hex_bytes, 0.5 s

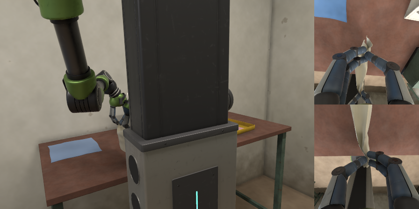R -112 319 971, 0 100 0, 83 1 55, 0, tips 0 -7 142, 12 9 144, -12 9 145. L -205 318 1140, 0 100 0, 86 0 51, 0, tips 0 4 142, 12 -9 146, -12 -2 143. Base. Camera 474, -1 20 98, 100 4 0

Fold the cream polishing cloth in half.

800800800800800800FFF800800800800800800800800800800800800800800800FFB800800800800800800800800800800800800
